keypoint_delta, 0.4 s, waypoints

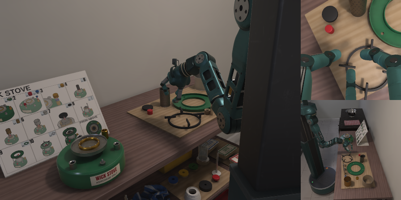R 77 421 1053, -21 86 45, 91 34 -23, 40, tips 0 -29 152, 24 14 152, -24 14 153. Base. Camera 557, -2 39 92, 100 6 0

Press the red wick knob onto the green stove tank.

R390519606530544428541516412t500500500i500500500m500500499 B500500500
